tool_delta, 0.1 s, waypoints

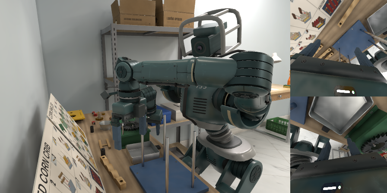R 25 360 834, 9 94 33, -95 -2 32, 52. L -48 253 540, 0 100 1, 57 0 82, 110. Base. Camera 455, 0 22 98, 100 2 0

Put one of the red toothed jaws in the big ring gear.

R470568474499500501478 L500500500 B500500500
